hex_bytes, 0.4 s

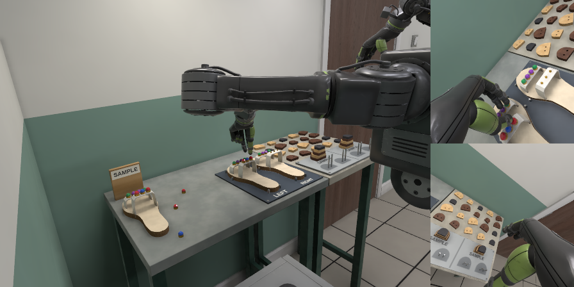R 568 75 1018, 0 100 0, -44 0 90, 96, tips 15 -12 123, 21 106 124, 4 106 125, -13 107 122, -28 104 102. L 97 323 916, 8 100 1, 18 -1 -98, 17, tips 16 -31 125, 24 -63 126, 6 -62 125, -10 -40 66, -21 -39 60. Camera 424, -2 30 95, 100 7 0

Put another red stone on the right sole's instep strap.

8037F37FB8008007FE0008008008008008008008008008008008008008008008008038197EF8008007FED4C800800800800800800800800800800800800800800800
